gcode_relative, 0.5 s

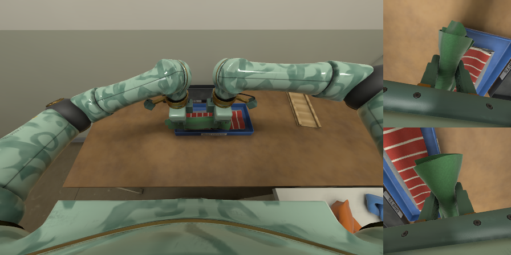R 422 -89 138, 3 4 -100, -100 -1 -3, 27. L 420 38 136, 3 -4 -100, 100 0 3, 28. Base. Head 0 58. Camera 142 0 545, 53 0 -85, 0 -100 0

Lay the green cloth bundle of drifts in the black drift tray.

T1 G91 G1 X0.0 Y0.0 Z0.0 A0.0 B0.0 C0.0 S18.3
T2 G91 G1 X0.0 Y0.0 Z0.0 A0.0 B0.0 C0.0 S18.4
M100 (base) 12.5 0.6 0.0
